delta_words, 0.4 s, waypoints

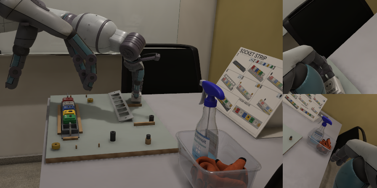R -173 173 599, 0 100 0, 97 0 24, 119, tips 21 -14 152, 30 130 154, 6 130 155. L -2 420 1322, 0 100 0, -1 0 -100, 39, tips 22 -28 153, 33 -88 154, 9 -87 154. Base. Camera 487, 1 31 95, 100 -5 0

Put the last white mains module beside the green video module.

R left 1t500500500i500500500m500500500 L left 23 up 59 near 35 cw 3 close 15t501484496i499507499m500509497 B500500500
